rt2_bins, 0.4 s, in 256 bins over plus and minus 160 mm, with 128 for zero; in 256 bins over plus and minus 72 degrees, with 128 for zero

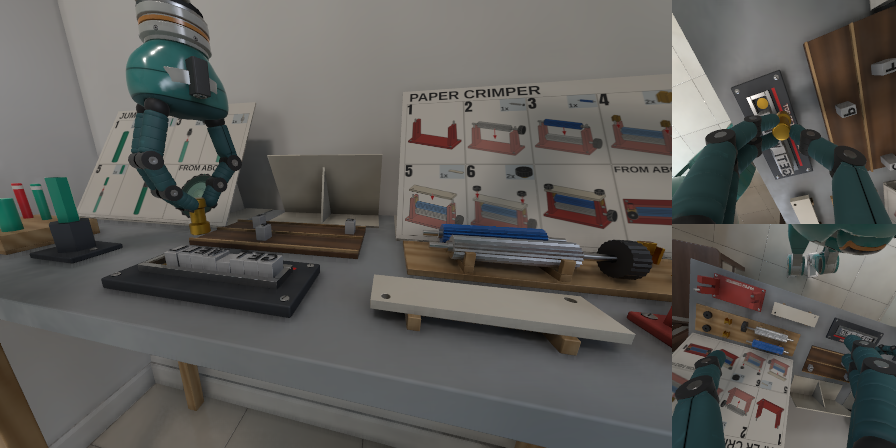R 322 -187 1123, 0 0 -100, 0 100 0, 126, tips 0 -75 146, 12 74 147, -12 74 147. L 466 117 888, -2 2 -100, 74 -67 -3, 9, tips 0 14 144, 12 -13 146, -12 -13 146. Base. Camera 184 -12 925, 96 -12 -26, -13 -99 0

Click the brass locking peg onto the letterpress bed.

0 128 128 128 128 128 128 0 128 128 128 128 128 128 128 128 128 116 151 126 128 128 130 255 128 128 128 128 128 128 128 128 128 128 128 128
